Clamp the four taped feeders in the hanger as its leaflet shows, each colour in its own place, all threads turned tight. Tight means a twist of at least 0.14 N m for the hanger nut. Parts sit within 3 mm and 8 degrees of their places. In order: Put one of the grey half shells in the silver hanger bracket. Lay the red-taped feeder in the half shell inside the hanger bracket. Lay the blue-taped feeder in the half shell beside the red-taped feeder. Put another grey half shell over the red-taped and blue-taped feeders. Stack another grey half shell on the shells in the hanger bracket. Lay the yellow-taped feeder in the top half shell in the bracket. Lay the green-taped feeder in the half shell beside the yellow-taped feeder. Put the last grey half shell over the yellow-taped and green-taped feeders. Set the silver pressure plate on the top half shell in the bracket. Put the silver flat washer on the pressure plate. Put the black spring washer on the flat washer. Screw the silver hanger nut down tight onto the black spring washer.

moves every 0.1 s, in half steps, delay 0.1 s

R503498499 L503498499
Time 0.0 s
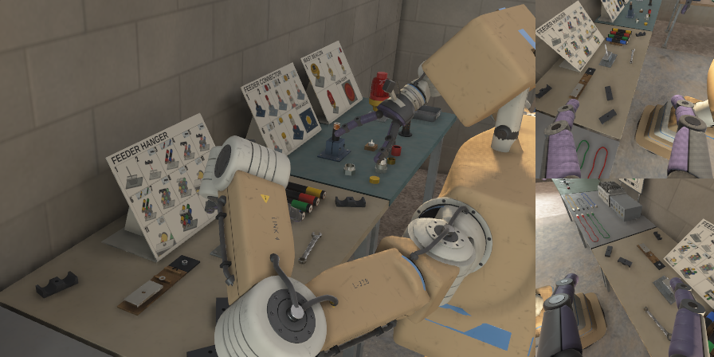C525 R558627570427557463452495587126t500426646i500574647e654613611 L500622477514563576599498484126t500575646i500426647e506602375

B503499501
B510496504
B520493508
B529489512
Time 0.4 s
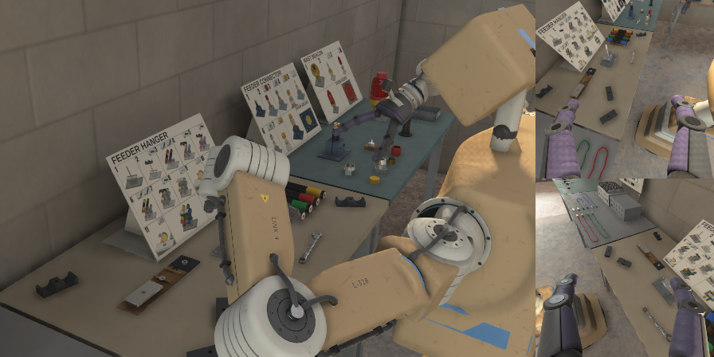C525 R556627571427558462451495587126t500426646i500574647e652613613 L499622478513563577599498485126t500575646i500426647e505602377

B536487515
B541485516
B543485517
B541485516
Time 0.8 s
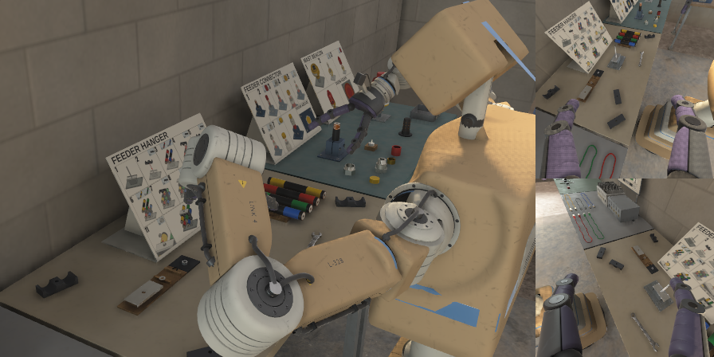C525 R542627583429558459447495585126t500426646i500574647e638613627 L488622487510563577599498489126t500575646i500426647e501602385

B538486515
B531489513
B523492510
B513495505
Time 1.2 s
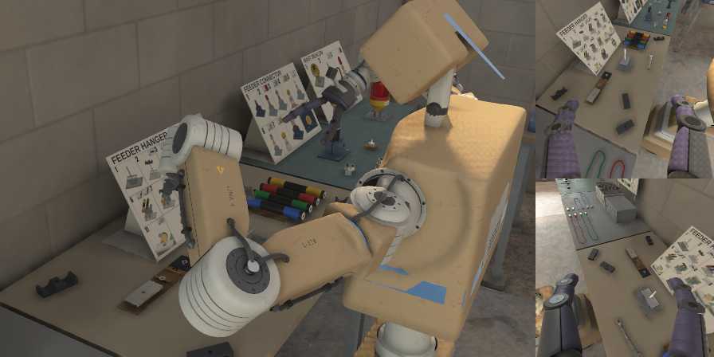C525 R529627593431557456444495583126t500426646i500574647e622613641 L479622495507563577600498493126t500575646i500426647e495602393

hold
hold
hold
hold
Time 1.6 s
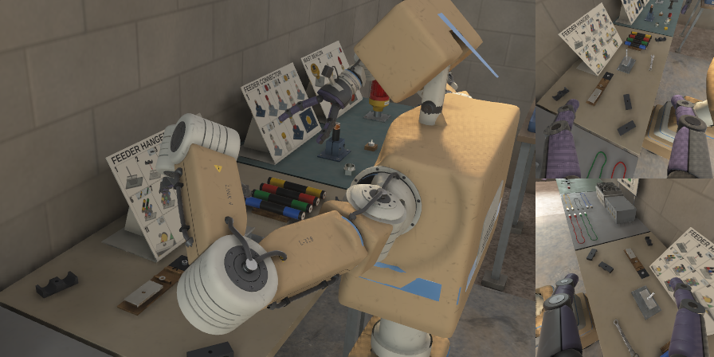C525 R528627594431557456443495582126t500426646i500574647e619613644 L478622495506563577600498494126t500575646i500426647e494602395

hold
hold
hold
hold
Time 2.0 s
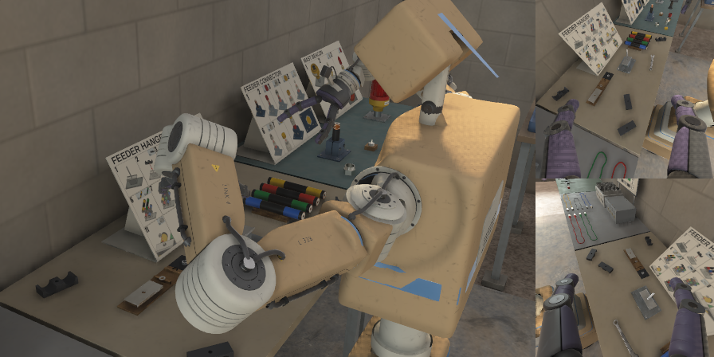C525 R527627594431558456443495582126t500426646i500574647e618613644 L478622496506563577600498494126t500575646i500426647e494602395

R510508512497504496500t500512500i500488500
R518520527496508489500
R531534549494516481500t500511500i500489500
R541542565492522476500t500501501i500497501
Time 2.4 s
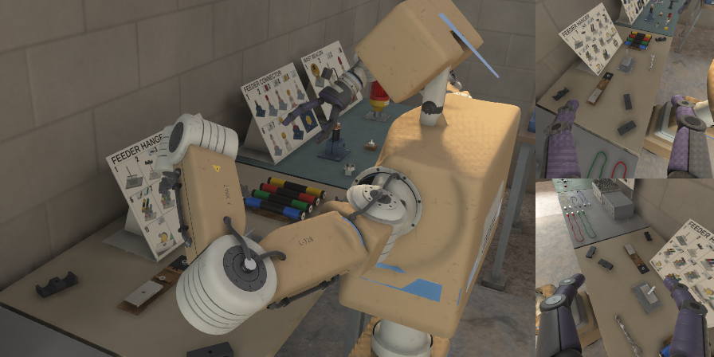C525 R529630598432560457447500585110t500436646i500563647e621613644 L478622496506563577600498494126t500575646i500426647e494602395

R548546578489530472500t500511502i500481502
R550546583489534468500t500499499i500499499
R552544584490538466500t500500498
R550544583491542464500t500504500i500495500
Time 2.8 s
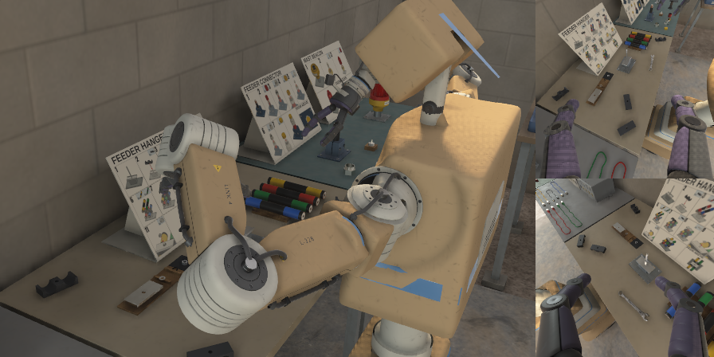C525 R539640615438571466468516593096t500441647i500553648e633610641 L478622496506563577600498494126t500575646i500426647e494602395

R552544584489548463500t500499499i500505499
R549542580490548466500t500499500
R539532562495538475500i500507499
R527522540498528481500
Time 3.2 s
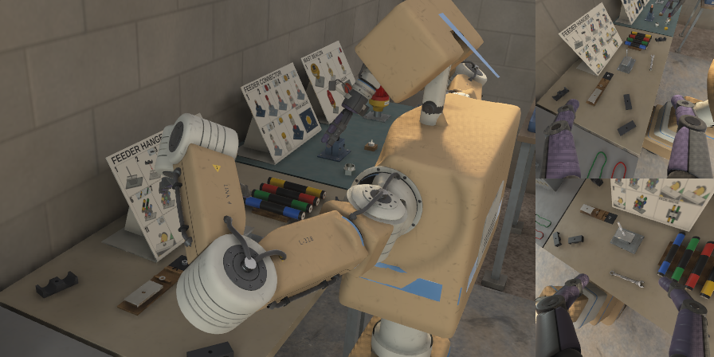C525 R549650633448582479504527596102t500440646i500559647e636608640 L478622496506563577600498494126t500575646i500426647e494602395

R520514528500522487500
R516514526499520488500e497490501 Le501500503
R517514529499520488500e498490499
R520514532499522488500e496494500
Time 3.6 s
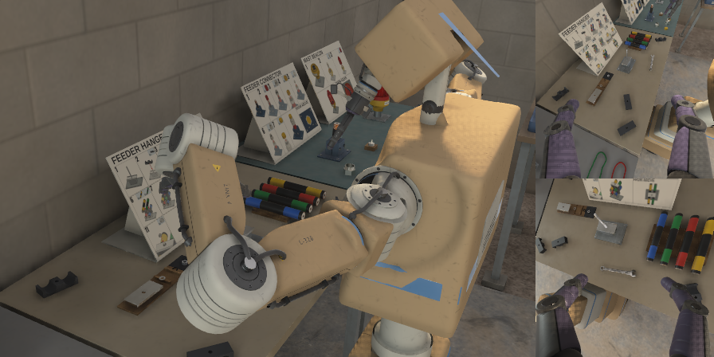C525 R553654640453587485522528594105t500439646i500560647e636608640 L478622496506563577600498494126t500575646i500426647e494602395

R523522534500526487500
R525522539501530485500e499496497
R526524542499532484500
R531530551500538482500
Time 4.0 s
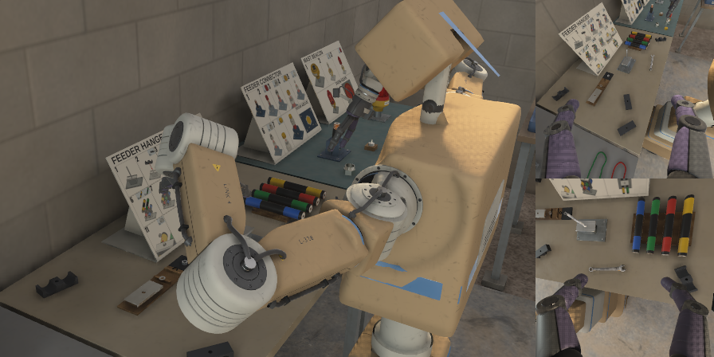C525 R558658647459591493542526587105t500439646i500560647e636606640 L478622496506563577600498494126t500575646i500426647e494601395

R540544563502550479500
R545552571504558479500
R546562574505560480500e489494504 Le501500503
R543568571509558482500
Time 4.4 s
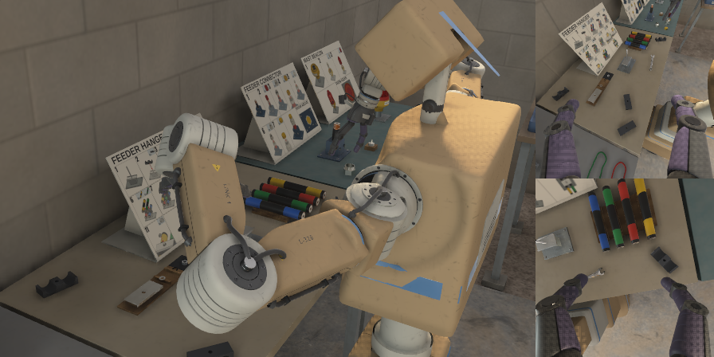C525 R566669662472596506573517566105t500439646i500560647e635605640 L478622496506563577600498494126t500575646i500426647e494601395

R540572567512556486500
R537582561511556487500
R532586552512552490500
R526594542513548493500e468518511
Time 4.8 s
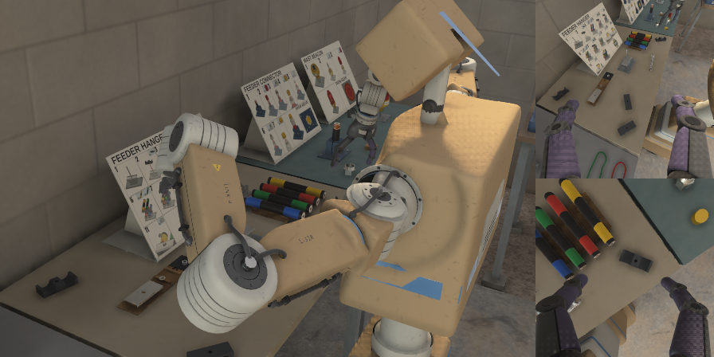C525 R574685676487597520595506532105t500439646i500560647e631605642 L478622496506563577600498494126t500575646i500426647e494601395

R520596528513540495500e463528511
R513586515511530496500e462530508 Le495504506
R504564504508520497500
R502540496504510500500
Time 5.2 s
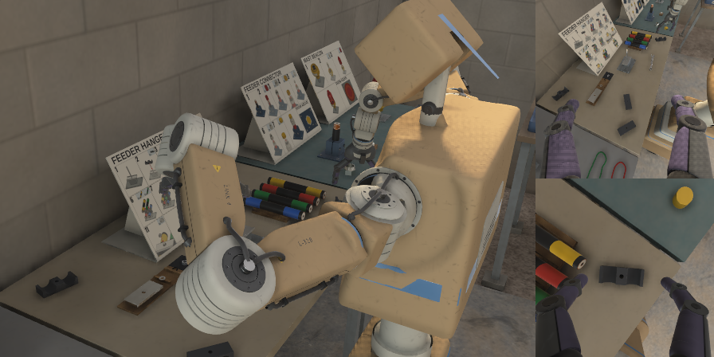C525 R578704682498596529600500506105t500439646i500560647e624609644 L478622496506563577600498494126t500575646i500426647e493602396

R502516496
R502502496
hold
R500498496500500500500
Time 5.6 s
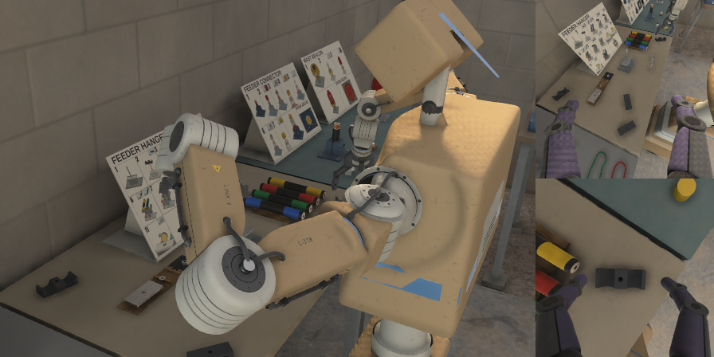C525 R578707682499595531600500503105t500439646i500560647e621611644 L478622496506563577600498494126t500575646i500426647e494602396

hold
R501496498
R499504497
R496520496
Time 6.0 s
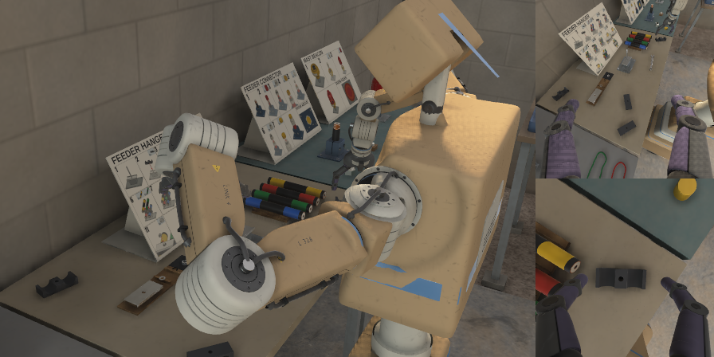C525 R578708682499595531600500503105t500439646i500560647e621611644 L478622496506563577600498494126t500575646i500426647e493602396

R495534493
R496540494
R500536496
R501526498
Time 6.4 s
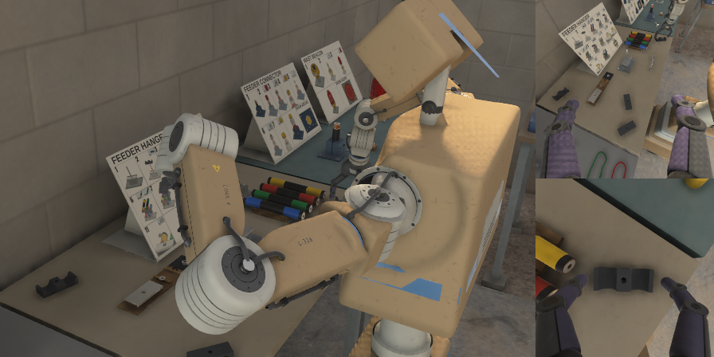C525 R577715681499595530600500503105t500439646i500560647e618614644 L478622496506563577600498494126t500575646i500426647e493602396

R501512498
hold
hold
hold
hold
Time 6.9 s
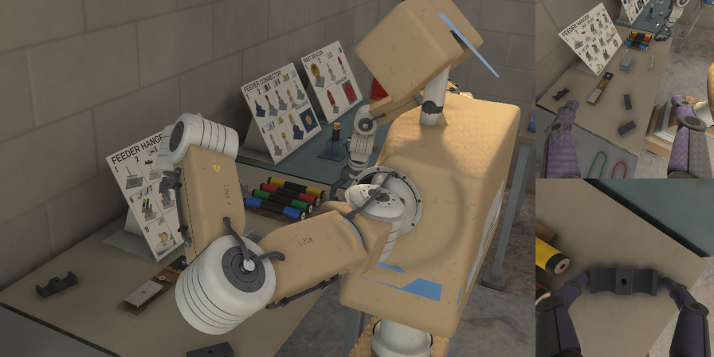C525 R577718681499595530600500503105t500439646i500560647e616615644 L478622496506563577600498494126t500575646i500426647e493602396

hold
hold
R501494498
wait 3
Rt500507500i500496500
hold
Ri500496500
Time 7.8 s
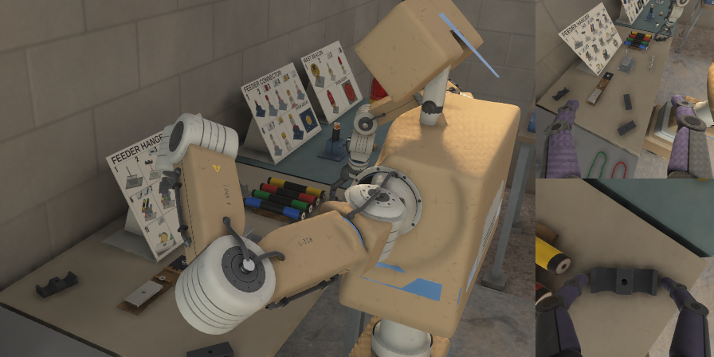C525 R577718681499595531600500503103t500440646i500560647e616615644 L478622496506563577600498494126t500575646i500426647e493602396

Rt500501500i500496500
Ri500495500
Rt500496500
Ri500495500
Ri500495500
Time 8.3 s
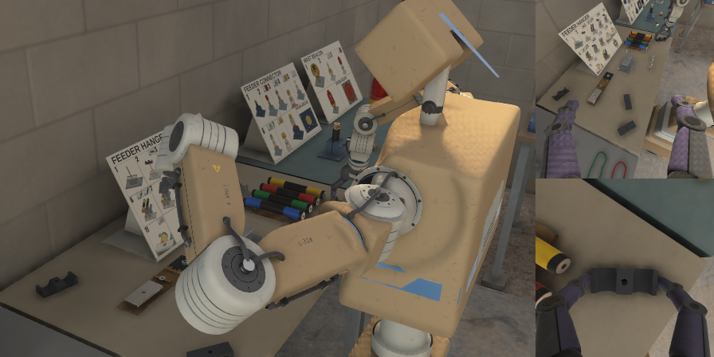C525 R577718681499595531600500503093t500444646i500553647e616615644 L478622496506563577600498494126t500575646i500426647e493602396

Ri500495500
Ri500495500
Ri500495500
Rt500504500i500499500
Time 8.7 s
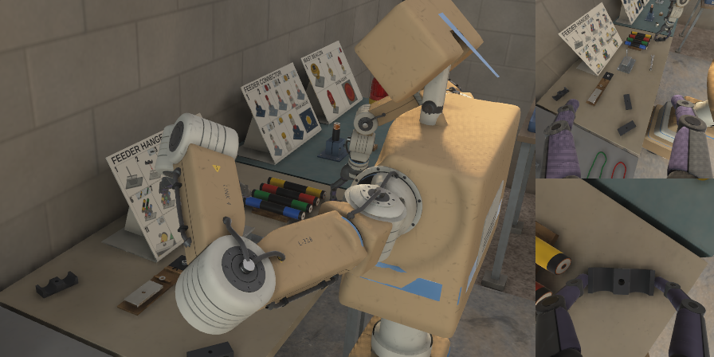C525 R577718681499595530600500503091t500441646i500548647e616615644 L478622496506563577600498494126t500575646i500426647e493602396

Rt500511500i500491500
Rt500518500i500482499
Rt500519500i500474497
Ri500473497
R502486496t500519500i500472497
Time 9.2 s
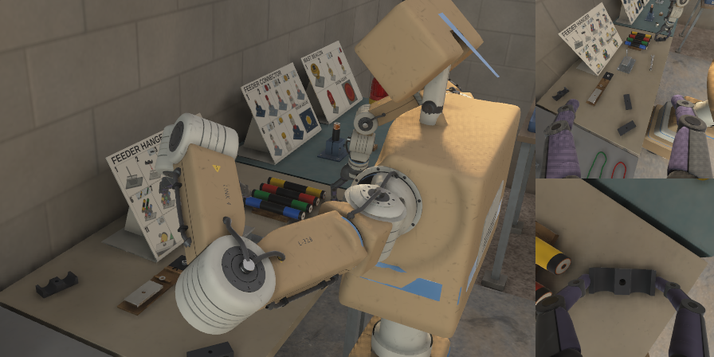C525 R577718681499595530600500503086t500445646i500548647e616615644 L478622496506563577600498494126t500575646i500426647e493602396

R500470496
R492450489
R476430477500496500500
R456422463498490499500
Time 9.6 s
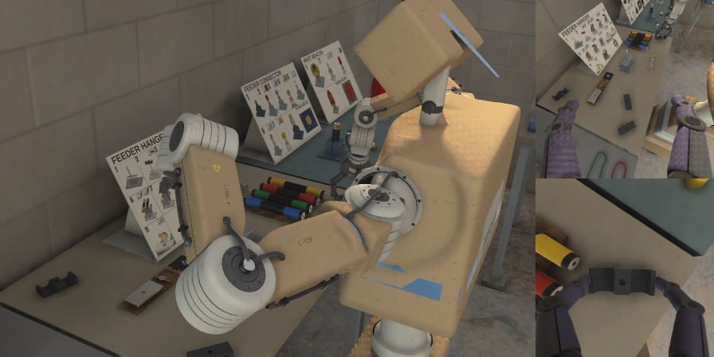C525 R575711680499595531600500504086t500445646i500548647e618613644 L478622496506563577600498494126t500575646i500426647e493602396

R441426448498482499500
R427436439496476498500
R425446436496472498500e444468501
R424452433496470498500e440468499
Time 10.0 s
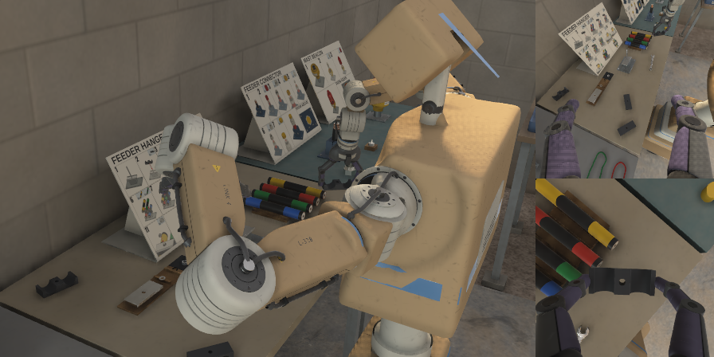C525 R562697669495596529598500518086t500445646i500548647e615608645 L478622496506563577600498494126t500575646i500426647e493602396

R420454431498468499500
R420460431496466498500
R420464431498466499500
R418466430497464501500
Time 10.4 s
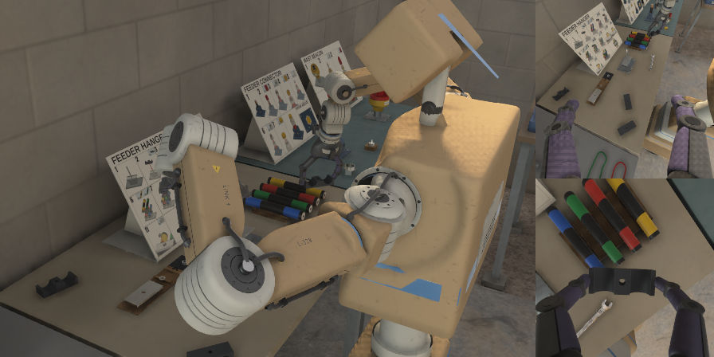C525 R545688655490596525592499540086t500445646i500548647e603602644 L478622496506563577600498494126t500575646i500426647e493602396

R418470430497464501500
R417472430499462502500 L503498499
R417474430499464502500
R418476430501466503500
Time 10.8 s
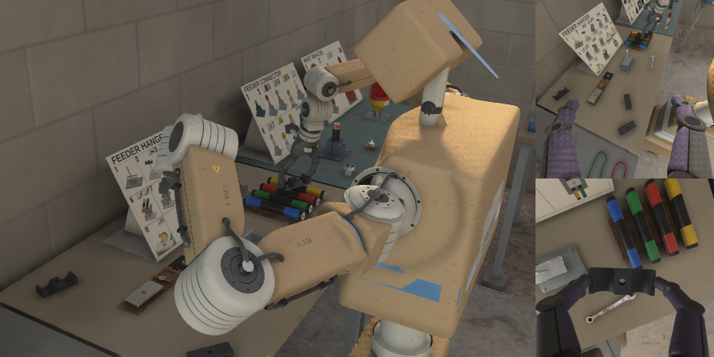C525 R527683641483596521578500563086t500445646i500548647e589599641 L478622496506563577600498494126t500575646i500426647e493602396

R419480429501466503500
R417482430501468503500e427488459
R415484429501470503500e426486452
R418490430501474503500
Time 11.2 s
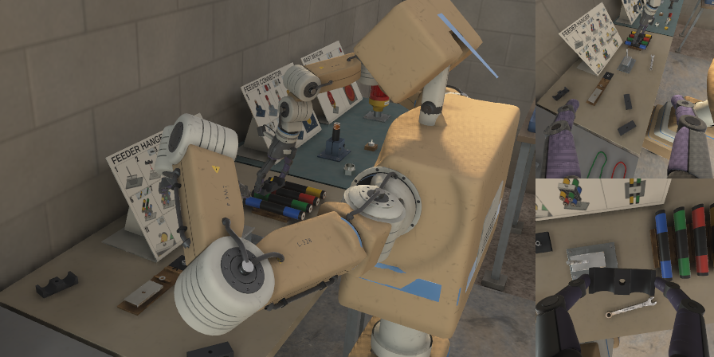C525 R509679626478596517561500580086t500445646i500548647e574596634 L478622496506563577600498494126t500575646i500426647e493602396

R424496433503476504500
R434504445503482504500
R456516463501490503500
R480518481499496502500
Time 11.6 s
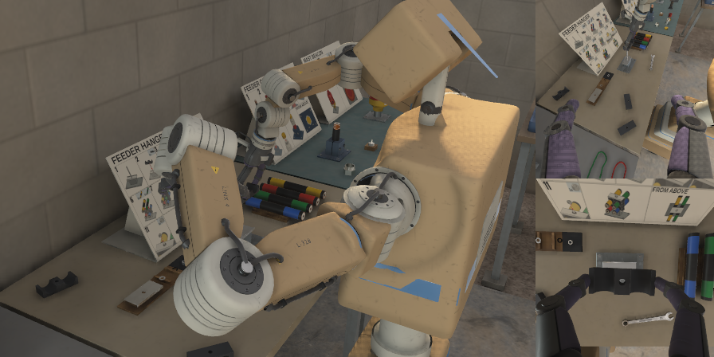C525 R493679613474595515548499588086t500445646i500548647e560595623 L477622495506563577600498494126t500575646i500426647e494602396

hold
R503500499
hold
hold
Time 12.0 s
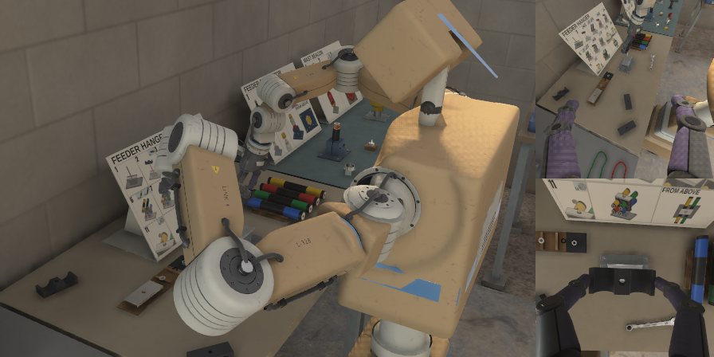C525 R491682612473595514547500588086t500445646i500548647e557597621 L478622496506563577600498494126t500575646i500426647e493602396

R504498502
hold
R506500505
hold
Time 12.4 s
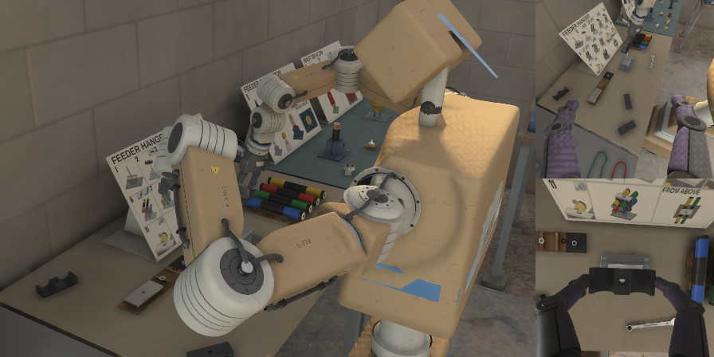C525 R491682612473595514547500588086t500445646i500548647e557597621 L478622496506563577600498494126t500575646i500426647e494602396

R505498503
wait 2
R505498503
R506500505502500501500
R506504505
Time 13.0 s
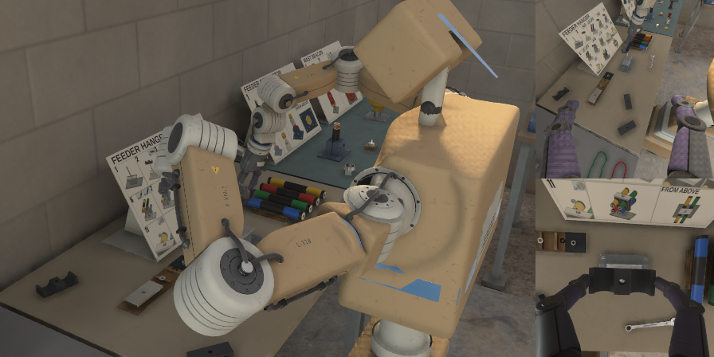C525 R492682612473595514547500588086t500445646i500548647e558597621 L478622496506563577600498494126t500575646i500426647e494602396

R505510503
R504518502
R502524501499498502500
R502532501497498501500
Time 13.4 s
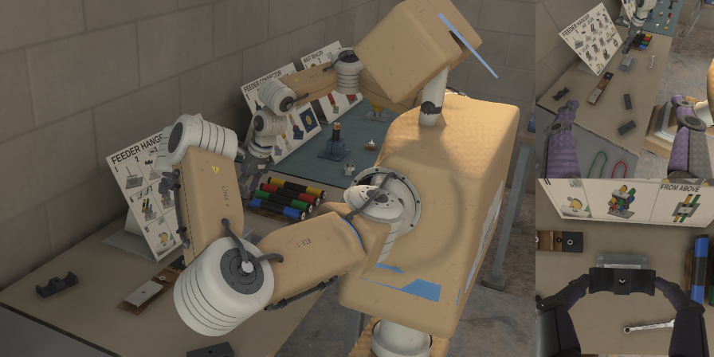C525 R492684613473595515547499588086t500445646i500548647e558599621 L478622496506563577600498494126t500575646i500426647e494602396

R504538502497498501500
R504540502
R504540500498498504500
R504542500496498503500
